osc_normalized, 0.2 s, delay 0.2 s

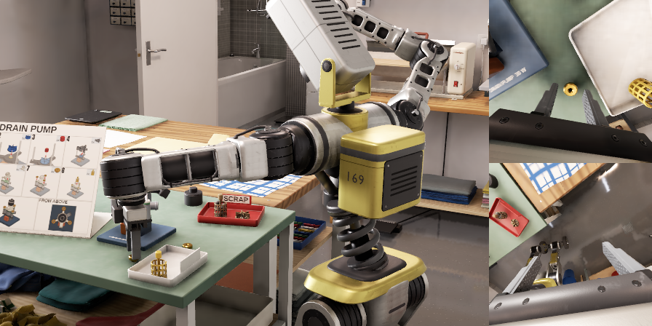R 370 -350 359, 0 0 -100, 0 -100 0, 110. L 400 330 29, -1 0 -100, -93 38 1, 44. Base. Camera -959 1225 704, 71 -65 -27, -68 -73 0

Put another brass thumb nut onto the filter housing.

[0.000, 0.000, 0.000, 0.000, 0.000, 0.000, -1.00, 0.000, 0.000, -0.004, 0.000, 0.000, 0.000, 0.19, 0.000, 0.000, 0.000]
